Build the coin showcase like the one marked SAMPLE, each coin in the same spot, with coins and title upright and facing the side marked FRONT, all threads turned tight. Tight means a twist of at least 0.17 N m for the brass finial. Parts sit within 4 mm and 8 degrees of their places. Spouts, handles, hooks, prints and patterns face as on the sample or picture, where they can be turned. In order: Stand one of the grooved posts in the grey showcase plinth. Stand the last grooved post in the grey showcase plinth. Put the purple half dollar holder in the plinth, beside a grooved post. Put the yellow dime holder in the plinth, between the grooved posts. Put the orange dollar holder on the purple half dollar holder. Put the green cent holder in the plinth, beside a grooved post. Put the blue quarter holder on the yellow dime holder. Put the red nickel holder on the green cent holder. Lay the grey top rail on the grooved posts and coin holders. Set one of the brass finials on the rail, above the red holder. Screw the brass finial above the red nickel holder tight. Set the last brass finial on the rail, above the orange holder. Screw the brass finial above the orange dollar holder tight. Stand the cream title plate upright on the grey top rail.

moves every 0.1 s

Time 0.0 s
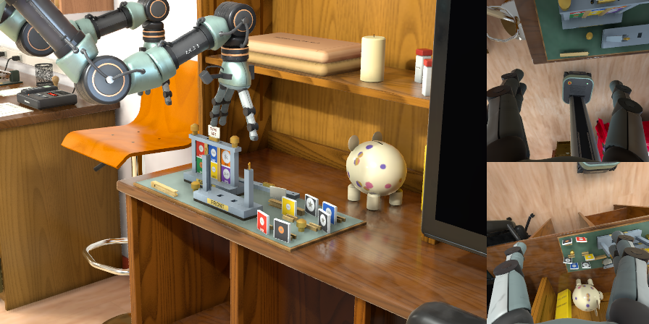C517 R495606679500600500447500585126t500425646i512574647m488574647e429573641 L440612788500600500553500415126t500575645i512426647m488426647e370567751

R499499500 L499499500
B501499503
B502497510
B505495521
R499499500 B508492531
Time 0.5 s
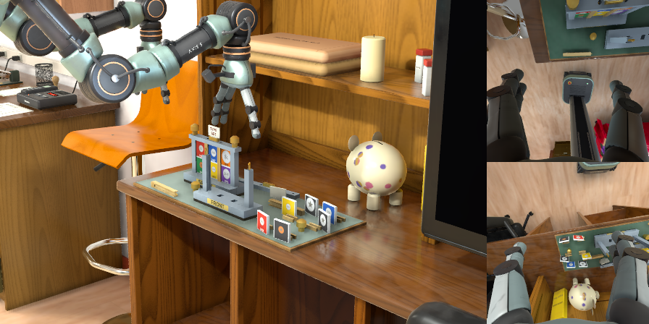C517 R496606685500600500443500582126t500425646i512574647m488574647e431573644 L437612792500600500557500418126t500575645i512426647m488426647e370567752

L499499500 B511489542
B513487550
B515485559
B517483567
B518482572
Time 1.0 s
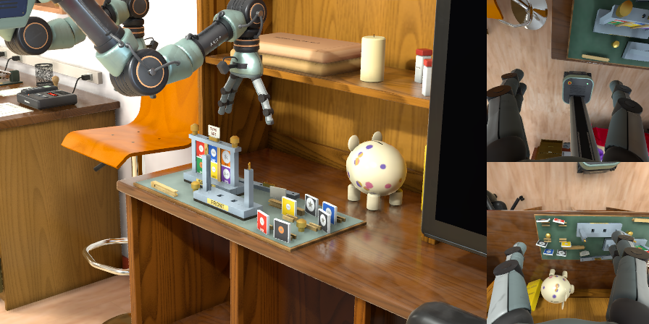C517 R501607715500600500428500569126t500425646i512574647m488574647e445573661 L422612808500600500572500431126t500575645i512426647m488426647e364567755

B520481579
B521480583
B522480584
B522480583
B521480583
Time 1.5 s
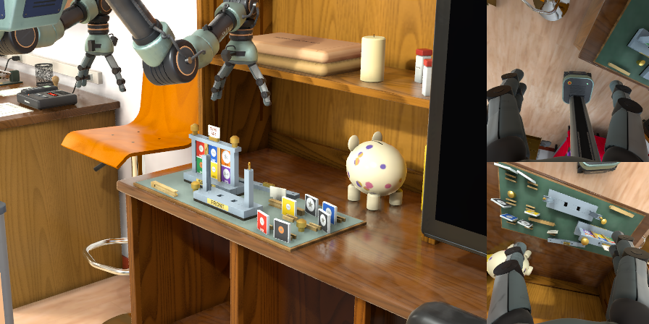C517 R497607760500600500411500545126t500425646i512574647m488574647e458573691 L394612826500600500589500455126t500575645i512426647m488426647e354567758

B521480583
B520480580
B519481575
B517483568
B516485562
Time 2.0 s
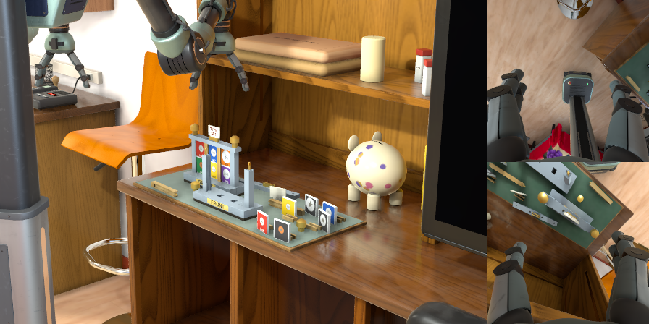C517 R481607798500600500402500520126t500425646i512574647m488574647e463573722 L364612834500600500598500480126t500575645i512426647m488426647e344567758

B513487552
B511489544
B508491535
B506494524
B503497513
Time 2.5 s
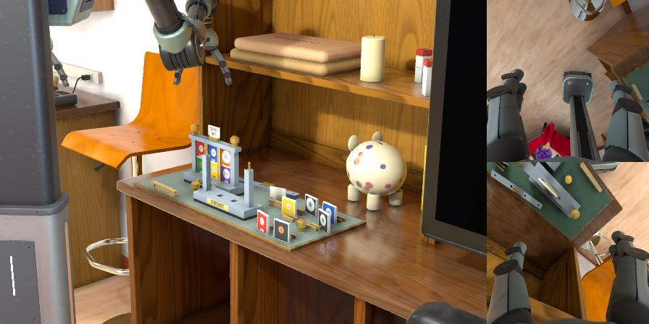C517 R470607815500600500400500507126t500425646i512574647m488574647e462573739 L350612835500600500600500493126t500575645i512426647m488426647e339567757

hold
hold
hold
hold
hold
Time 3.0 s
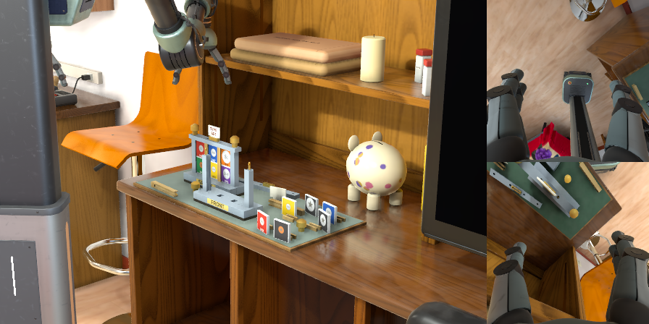C517 R470606815500600500400500507126t500425646i512574647m488574647e462573740 L349612835500600500600500493126t500575645i512426647m488426647e338567757

R496508494500497500500t500504500i500496500m500496500
R493518488500494500500t500512500i500488500m500488500
R489528481499491500500
R487533477499489500500t500510499i500490499m500490499
R485539474500487501500t500507499i500490499m500490499
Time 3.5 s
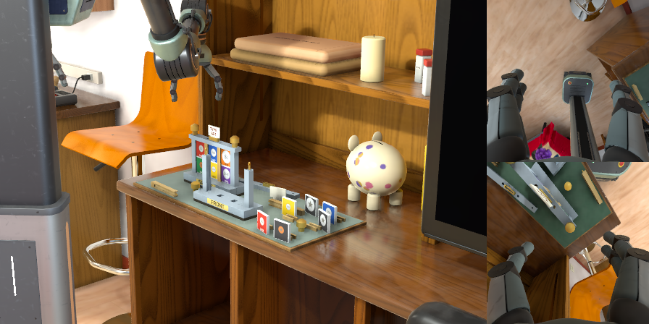C517 R466619807500600499400500493105t500438646i512560647m488560647e459578732 L349612835500600500600500493126t500575645i512426647m488426647e338567757

R484543473500485501500t500506500i500489500m500489500
R483545472500484501500t500506500i500488500m500488500
R483545472500484501500t500506500i500487500m500487500
R483546472500484501500t500507500i500488500m500488500
R483546472500484501500t500508500i500488500m500488500
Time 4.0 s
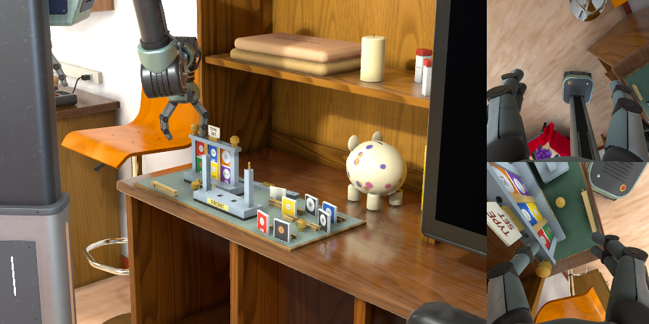C517 R458641795498600498405498468080t500447645i512544646m488544646e452586716 L349612835500600500600500493126t500575645i512426647m488426647e338567757

R483545472500484500500t500509500i500488500m500488500
R480558468497484503500t500515501i500488500m500488500
R482568466494485507500t500525503i500488500m500488500
R506500506499502502500t500532506i500509500m500509500 L506499505
Rt500544508
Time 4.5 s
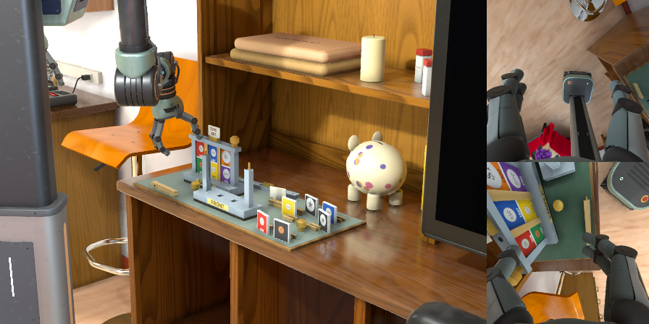C517 R452648787512598513416517449096t500420638i512533647m488533647e441589703 L348611833501600501600500493126t500575645i512426647m488426647e338567757

R515491517t500553507 L507500507
R516490517491507507500t500561506
Rt500555499
Rt500507499i500498500m500498500
R497496493497499507500t500495501i500489500m500489500
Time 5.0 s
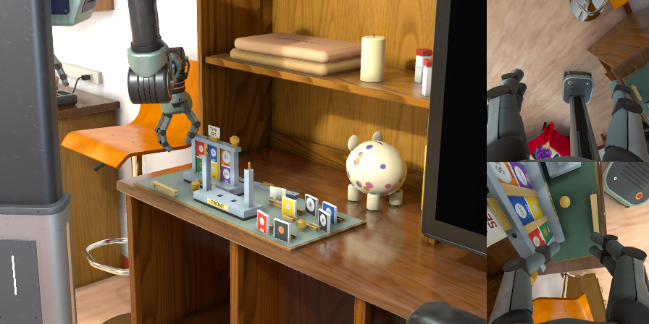C517 R456647793508600505412509454048t500476644i512541647m488541647e445588709 L349612836500600499600500493126t500575645i512426647m488426647e338567757

R494499486497496506500t500499502i500488500m500488500 L498496493
R492507485496495507500t500503501i500488500m500488500
R492515487495494507500i500488500m500488500
R492521488495494506500t500503499i500496499m500496499
R492524488495494506500t500500501i500499500m500499500
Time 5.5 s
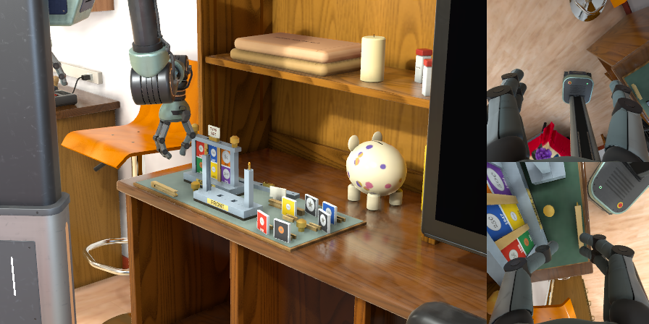C517 R452653785497600498416496445032t500477645i512526646m488526646e447588707 L349611835500600500600500493126t500575645i512426647m488426647e338567757

R492525487496495505500t500501500i500498500m500498500
R493523488497496504500t500512496i500489497m500489497
R493522489498496503500t500501500i500496500m500496500
R495520492498497503500t500507498i500495499m500495499
R496519494499498502500t500494502i500502501m500502501
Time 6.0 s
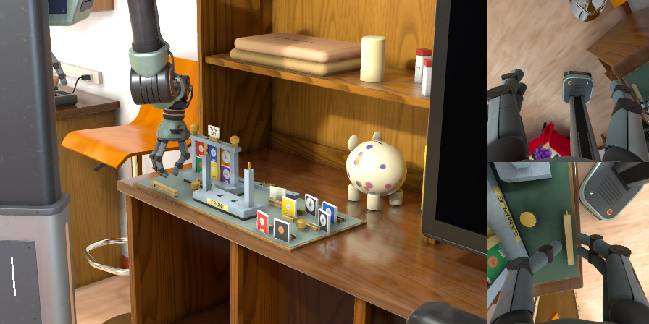C517 R449665780491599492421488440020t500483644i512520646m488520646e447588708 L349611835500600500600500493126t500575645i512426647m488426647e338567757

R497515496499499501500i500501501m500501501
R497510497
hold
hold
hold
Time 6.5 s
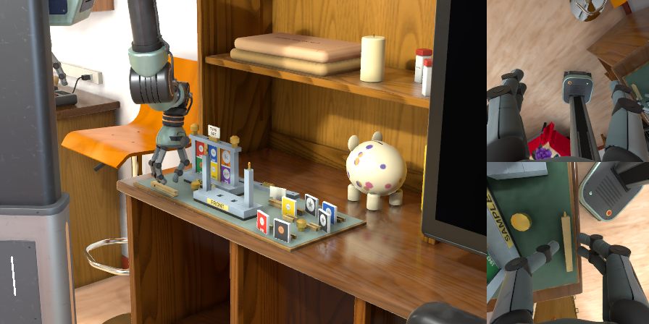C517 R448669780490599491421487440027t500478645i512522647m488522647e447588708 L349611835500600500600500493126t500575645i512426647m488426647e338567757

hold
R500499499
hold
R500500499
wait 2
R499507497504499496500
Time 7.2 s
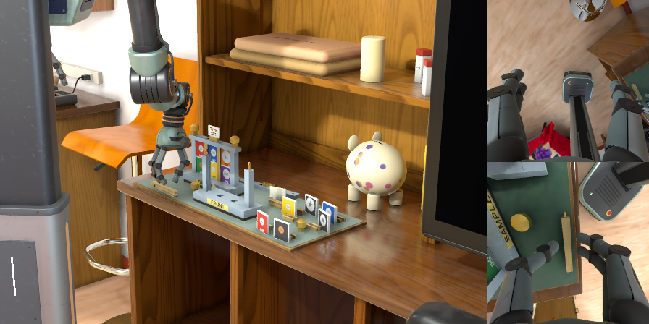C517 R448669779490599491421487440027t500478645i512522647m488522647e447588708 L349611835500600500600500493126t500575645i512426647m488426647e338567757

R499514495508498493500t500503500i500496500m500496500
R498517495506498494500t500504500i500495500m500495500
R499513497t500504500i500495500m500495500
R499508500t500504500i500495500m500495500
Rt500504500i500495500m500495500
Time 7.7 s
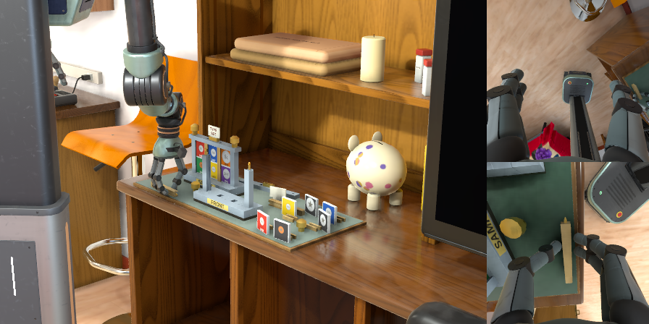C517 R448676778497600498422497437017t500482645i512516647m488516647e443589705 L349611835500600500600500493126t500575645i512426647m488426647e338567757

Rt500504500i500495500m500495500
Rt500504500i500495500m500495500
Rt500502500i500495500m500495500
Rt500504498i500496498m500496498
Rt500516492i500488494m500488494
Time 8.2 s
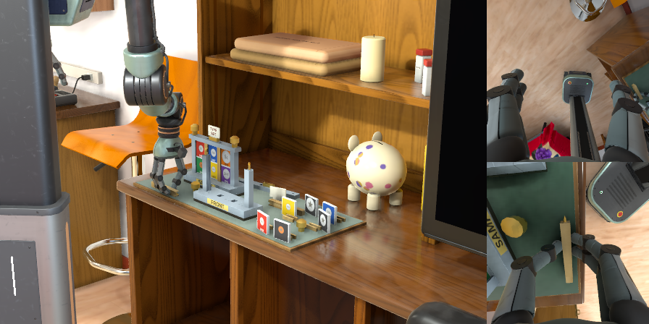C517 R448676779497600498422497437010t500484646i512511647m488511647e443588705 L349611835500600500600500493126t500575645i512426647m488426647e338567757

Rt500527485i500481490m500481490
Rt500529483i500479489m500479489
Rt500527485
R500498499m500479489
R500495499
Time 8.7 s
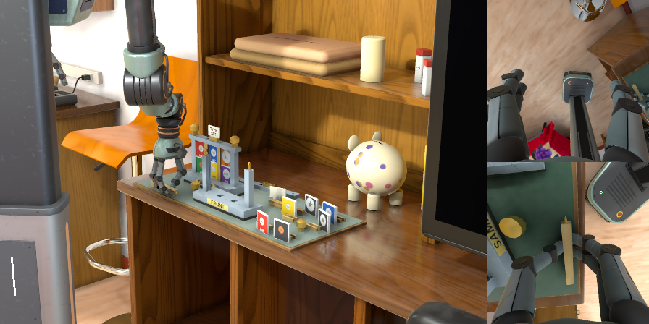C517 R448676779497600498422497437005t500488644i512510646m488510646e443589705 L349611835500600500600500493126t500575645i512426647m488426647e338567757

R500490499i500479489
R500481499
R500475498500499499500
R503475495500496495500
R507477491500493490500
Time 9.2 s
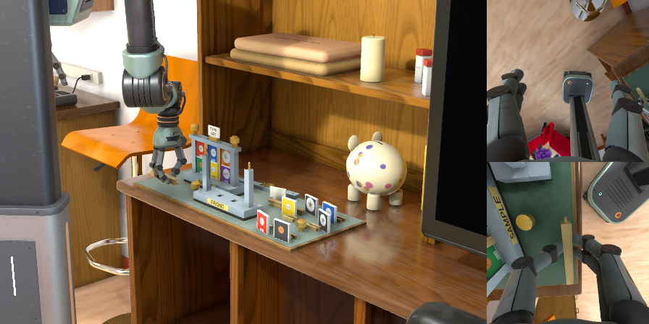C517 R448667778500600498424499436005t500488644i512510646m488510646e443589702 L349611835500600500600500493126t500575645i512426647m488426647e338567757

R511480485500491487500
R514482482500489485500
R517485479500488484500
R519486477499488483500
R521488475499489483500
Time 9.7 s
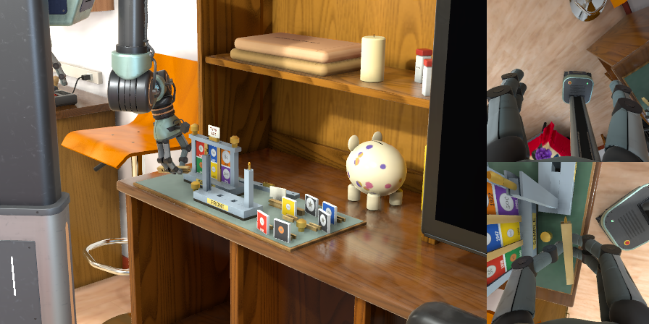C517 R457658769526597500439517422005t500488644i512510646m488510646e436589690 L349611835500600500600500493126t500575645i512426647m488426647e338567757

R522490476499489483500
R522492475499488483500
R523492474499488483500
R523493475499488483500
R522494477499488483500
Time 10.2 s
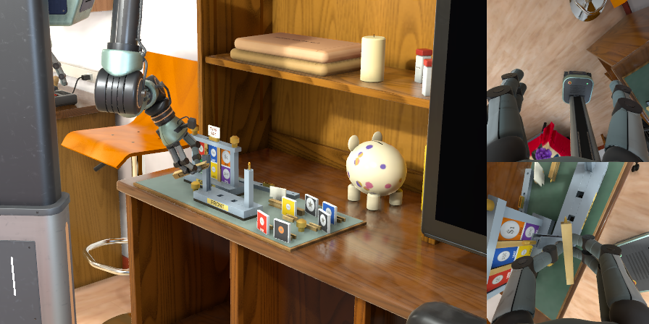C517 R469653757553585507464530412005t500488644i512510646m488510646e432586675 L349611835500600500600500493126t500575645i512426647m488426647e338567757

R520495480499488484500
R520495481499489483500
R519495484499489483500
R516495486498489483500
R514495488498490483500
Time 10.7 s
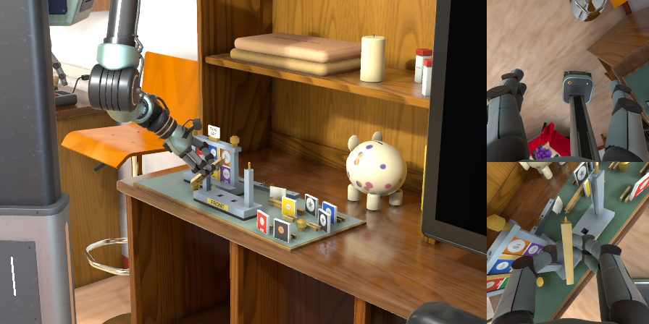C517 R480651748572566518493534406005t500488644i512510646m488510646e432582664 L349611835500600500600500493126t500575645i512426647m488426647e338567757

R513496490498490482500
R512496491498490482500
R511495493499490483500
R510496493498490483500
R510496494498490483500
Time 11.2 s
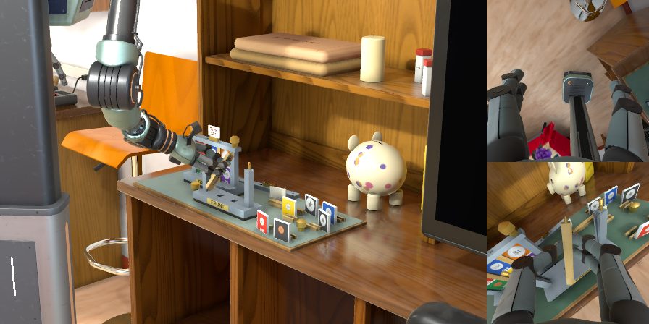C517 R486648745585543531520529406005t500488644i512510646m488510646e432580660 L349611835500600500600500493126t500575645i512426647m488426647e338567757

R509497495498490482500
R508497496498490482500
R506498497497490483500
R506498497497489483500
R506500497497489483500
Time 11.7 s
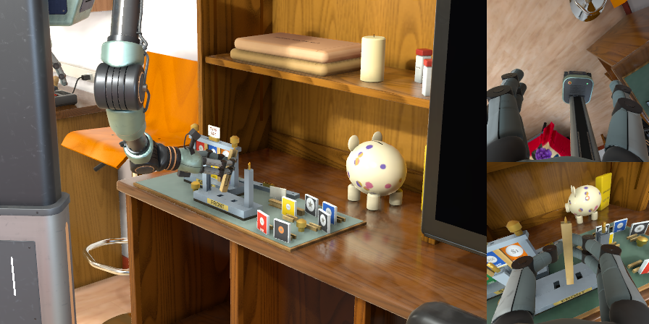C517 R490647743587517546544515411005t500488644i512510646m488510646e436580660 L349611835500600500600500493126t500575645i512426647m488426647e338567757

R505501497497490484500
R504503498496490485500
R502505498496491487500
R501508499498495492500
R501508499
